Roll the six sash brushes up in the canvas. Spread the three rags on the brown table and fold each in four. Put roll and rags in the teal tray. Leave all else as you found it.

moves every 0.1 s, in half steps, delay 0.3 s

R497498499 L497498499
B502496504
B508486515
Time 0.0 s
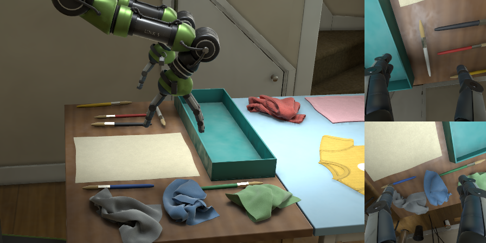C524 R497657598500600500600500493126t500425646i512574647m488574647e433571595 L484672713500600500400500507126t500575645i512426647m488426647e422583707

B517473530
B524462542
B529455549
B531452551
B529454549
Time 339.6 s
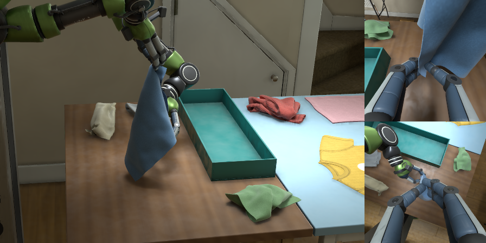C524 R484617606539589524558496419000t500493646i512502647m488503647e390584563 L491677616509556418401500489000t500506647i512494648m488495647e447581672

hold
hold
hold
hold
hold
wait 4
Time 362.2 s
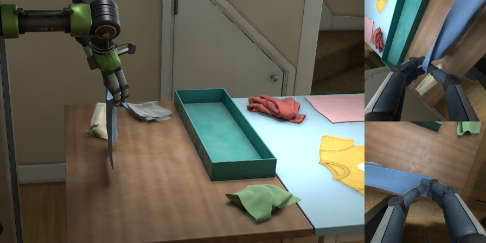C524 R459639594526597503547490412000t500494645i512499646m488503648e370572556 L446633650550586507429545445000t500505646i512494648m488496646e366576712

R466504492505538513500 L468502493494498506500
R467504491505538513500 L468502493496498505500
R466504492505538513500 L468502493496496505500
R466502492505538513500 L468502493496496505500
R467502491504536511500 L468502493494496506500
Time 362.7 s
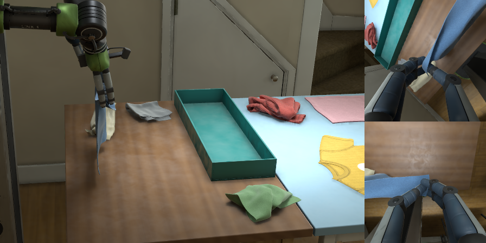C524 R451640592516599501520497402000t500494645i512499646m488503648e363566556 L439633648546589505429540442000t500504646i512494648m488496646e368573719

R472502491503532510500 L474502494
R478502494502524508500 L481500495496498505500
R486502496503514505500 L489500497
R496500497501506502500
L499500498
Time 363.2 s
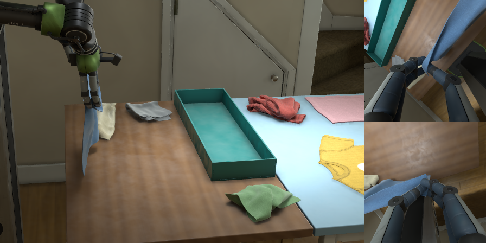C524 R444640590507600501492501400000t500494645i512499646m488503648e357560557 L432634647543590503429536439000t500504646i512494648m488496646e372571726

hold
hold
hold
R500500500
L502500499
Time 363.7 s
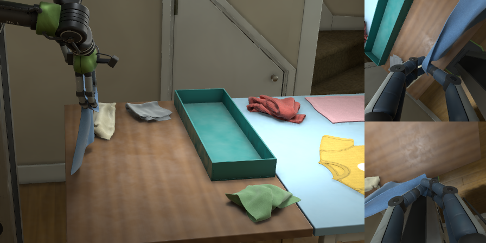C524 R443640590506600501488502401000t500494645i512499646m488503648e356560558 L431634646542591503429535438000t500504646i512494648m488496646e372571727

L503500498
hold
hold
hold
hold
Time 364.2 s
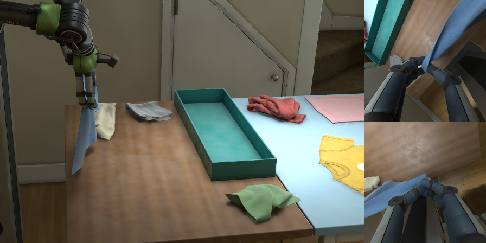C524 R442640590506600501488502401000t500494645i512499646m488503648e356560557 L431634646542591503429535438000t500504646i512494648m488496646e372571727

hold
hold
hold
hold
hold
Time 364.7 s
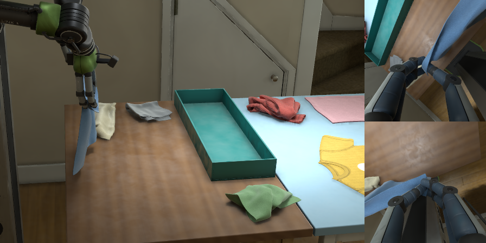C524 R442640590506600501488502401000t500494645i512499646m488503648e356560557 L431634646542591503429535438000t500504646i512494648m488496646e372571726

hold
hold
hold
hold
hold
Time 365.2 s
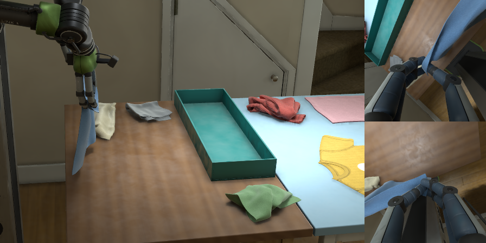C524 R442640590506600501488502401000t500494645i512499646m488503648e356560557 L431634646542591503429535438000t500504646i512494648m488496646e372571726

hold
hold
hold
hold
hold
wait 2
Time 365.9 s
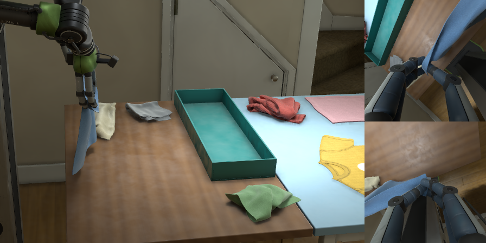C524 R442640590506600501488502401000t500494645i512499646m488503648e356560557 L431634646542591503429535438000t500504646i512494648m488496646e372571726

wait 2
R502508499 L503510501503500501500
R504518500 L505520502504502503500
R509530500 L512532500506504506500
R513538502 L519540501507506508500
R520540503 L525544504505508509500
R523540503 L532542505505508509500
R527538503501502502500 L535540505504508507500
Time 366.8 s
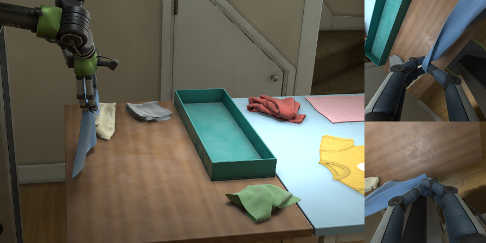C524 R443644590506600501488502401000t500494645i512499646m488503648e358562558 L432638647540591504428535440000t500504646i512494648m488496646e370573722

R528538505 L537540504504508507500
R531536506 L536540507503508505500
R531534506 L537538509503508505500
R531534506 L539536508505506504500
R531534506 L541536507505506504500
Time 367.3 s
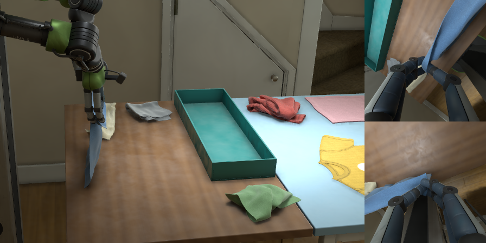C524 R448653591505600501487502401000t500494645i512499646m488503648e365568559 L439647648535593505422532446000t500504646i512494648m488496646e368579707

R531534506498502501500 L538538506503506505500
R532532507 L538538506502508503500
R533532506 L539536508502508503500
R532534507501502502500 L539536508502508503500
R532534507 L539536508502506503500
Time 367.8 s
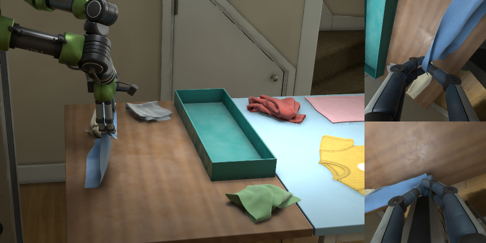C524 R455661592505600501487501401000t500494645i512499646m488503648e373574559 L448656649532595505418531451000t500504646i512494648m488495646e372583697

R533532506 L539536508502506503500
R533532506 L539536508502506503500
R533532506500502500500 L538536506502508503500
R532532507 L538536506502508503500
R532532507 L538536506504508503500
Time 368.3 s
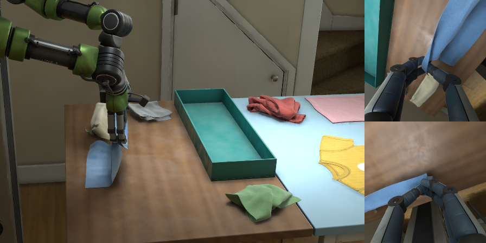C524 R463668594504600501486502401000t500494645i512499646m488503648e381580561 L457664651530595505415529456000t500504646i512494648m488495646e379587689

R531532506499502503500 L537536509504506503500
R533532506 L537536509502506503500
R532532507 L537536509501506502500
R532532507500502500500 L538536506501508502500
R532530507 L538536506503506501500
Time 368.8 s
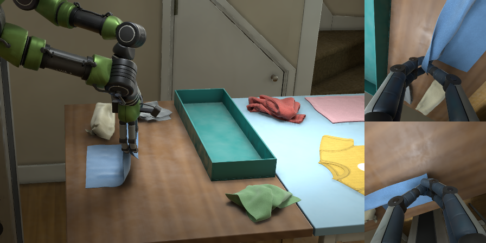C524 R470676595503600501484501401000t500494645i512499646m488503648e390584563 L465673653528596505412527462000t500504646i512494648m488495646e389590684

R533530506500502500500 L538534506503506501500
R531530506 L537534509503506501500
R533530506501502502500 L539534508501508502500
R533530506 L539534508501506502500
R533530506499502503500 L539534508503506501500
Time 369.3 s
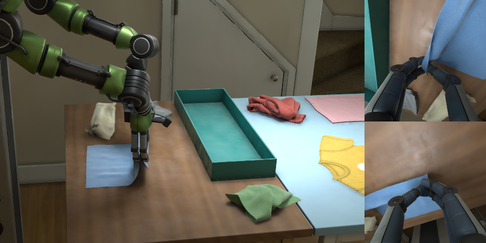C524 R478683597502600501483501401000t500494645i512499646m488503648e400588564 L474681654526596505410527467000t500504646i512494648m488495646e399591680

R533530506 L537534509503506501500
R534528508 L539534508503506501500
R534526508500502500500 L539532508502506499500
R534522508 L539528508502506499500
R531518506 L533522506502506499500
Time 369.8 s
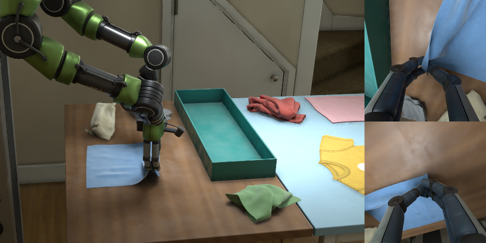C524 R486690599501600500482500402000t500494645i512499646m488503648e410590567 L483689656526597505408526472000t500504646i512494648m488495646e412591676

R524510505 L526514506501504497500
R513504502 L515506503
hold
hold
R498500501
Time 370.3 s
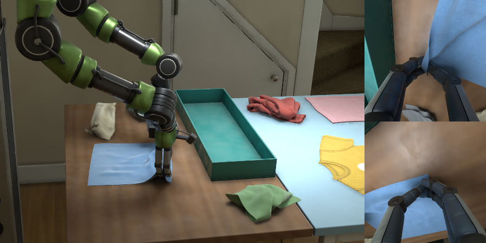C524 R493694600500600500481500402000t500494645i512499646m488503648e418591568 L491695658527596505407527476000t500504646i512494648m488495646e421590675

hold
hold
R500498500
L498500501
hold
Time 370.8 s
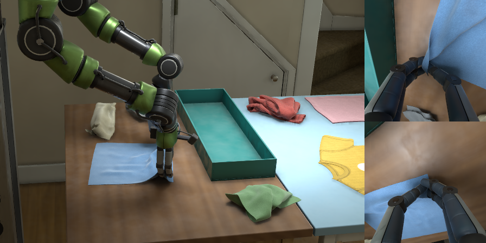C524 R493695600500600500481500402000t500494645i512499646m488503648e419591568 L491695658527596505407527476000t500504646i512494648m488495646e422590675

R497498499
hold
R497498499
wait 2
R500498500t500510495i500494497m500490495 L500498500t500489494i500511494m500507496
R503498501t500497498i500508499m500504498 L503498501t500503498i500498497m500495499
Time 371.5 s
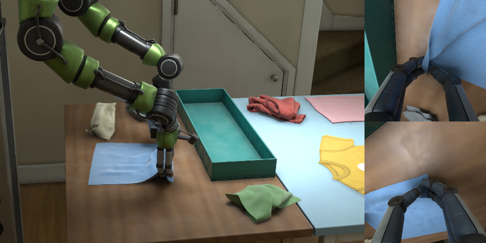C524 R493694600500600500481500402000t500494645i512500646m488503648e419591568 L491695658527596505407527476000t500504646i512494648m488495646e422590675

R504500500t500482500i500523501m500515499 L505498502t500519499i500485498m500482500
R506500499t500479501i500527501m500520500 L508498502t500520500i500479499m500482500
R507498501t500479501i500521501m500523500 L508498502t500521501i500480501m500482501
R507496501t500490500m500514500 L509496504t500511500i500489500
R506494499 L508492507502502499500t500505500
R506492499 L507488508503502496500m500498500
R504492500 L504490507
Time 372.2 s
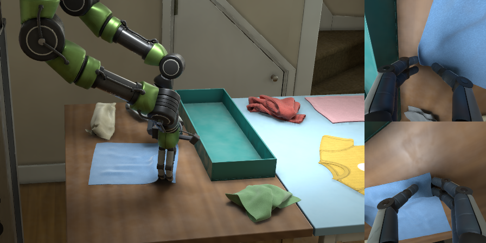C524 R494694600500600500481500402031t500475646i512524647m488521647e420591569 L493695658527596505407527476030t500524645i512476647m488477646e423590674

hold
hold
hold
hold
hold
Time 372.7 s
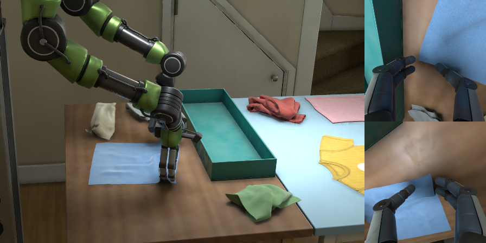C524 R496693600500600500481500402040t500471645i512528647m488528646e420591569 L495693660528596506407529477040t500529645i512472646m488472647e423590675

L497498499
R497500499 L496498500
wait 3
R497488499500496500500 L498494501
R497478499499490498500 L499490503
R496466497500478496500 L497482504501502497500
R494462497500470496500 L496478505
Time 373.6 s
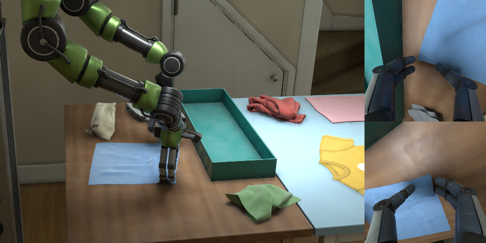C524 R496693600500600500481500402040t500471645i512528647m488528646e420591569 L494693660528596506407529477040t500529645i512472646m488472647e422590675

R494462497500464496500 L493474504501504497500
R489466497498462497500 L491474505502504499500
R489472497498460497500 L490474503502504499500
R486476496499460498500 L489474501503504501500
R486478496499460498500 L487476501501504502500
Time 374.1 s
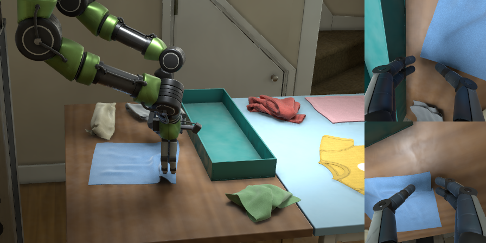C524 R495686599503600500501500400040t500471645i512528647m488528646e417591568 L494689661530595506407530479040t500529645i512472646m488472647e418590676

R485480497496462497500 L487476501501504502500
R485482497496462497500 L484478500501504502500
R483484498496462497500 L481478499501504502500
R483484498499460498500 L480480497501504502500
R483486498499460498500 L480482497500506504500
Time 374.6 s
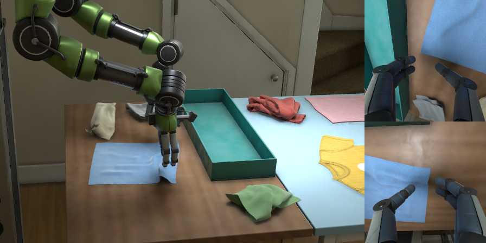C524 R492681598506600500531498405040t500471645i512528647m488528646e416591568 L492683661529595506406530482040t500529645i512472646m488472647e413591676

R483488498496462497500 L479484496
R482490496496462497500 L479484496500504504500
R482490496496462497500 L478484494500504504500
R482492496496460497500 L477486492500504504500
R480492497496460497500 L474488491500504504500
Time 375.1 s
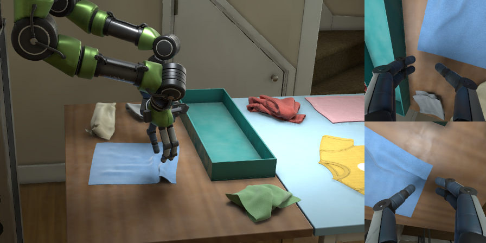C524 R489678598508600500558495419040t500471645i512528647m488528646e415591568 L487679660527596505405527485040t500529645i512472646m488472647e409591677

R478494498499462498500 L475490493500504504500
R477496497497462499500 L475492493499506507500
R477498497496462497500 L474494491
R477498497496462497500 L474496490499504507500
R477498497496462497500 L474498490501504506500
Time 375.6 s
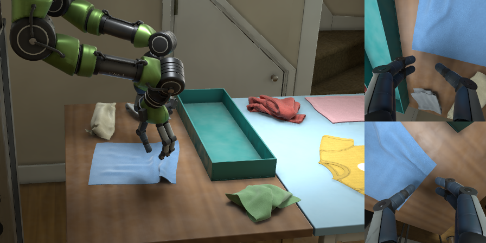C524 R485676597510600501580493440040t500471645i512528647m488528646e414591567 L482676659524597504404524489040t500529645i512472646m488472647e406591678

R477500497496462497500 L474500491501504506500
R477502497496460497500 L473502492498504505500
R476504498496460497500 L474504491498504505500
R476504498496460497500 L475506489498502505500
R473506497496462497500 L475506489500502504500
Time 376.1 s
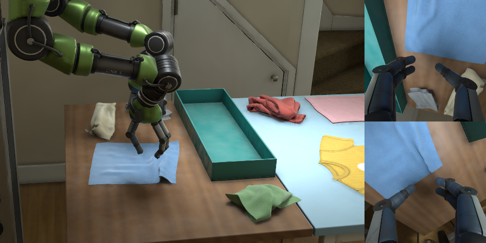C524 R480676596511599501594490467040t500471645i512528647m488528646e412590565 L477676657519598504402519492040t500529645i512472646m488472647e404591678

R473508497498464497500 L476508490500502504500
R477508497498468497500 L480508493500504504500
R483506498498476497500 L484506495
R490504499497486499500 L489504497499502503500
hold
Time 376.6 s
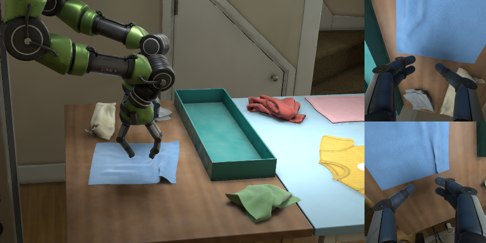C524 R475678596513599503599487496040t500471645i512528647m488528646e410590563 L472678654515599503401515494040t500529645i512472646m488472647e403591679

R498500501500498500500
hold
hold
R504502500
R513504502499500503500
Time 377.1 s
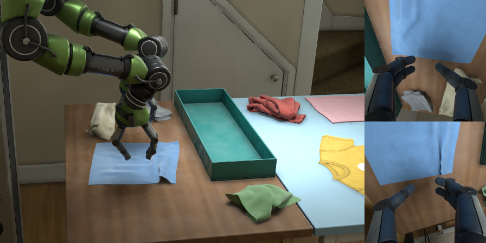C524 R473679596514599503599486505040t500471645i512528647m488528646e410590563 L470679654514599503401514495040t500529645i512472646m488472647e403591679

R524508505498500505500
R530512508498498508500
R535516510498498508500
R535520510498498508500
R534522508499500510500
R532524507497500511500
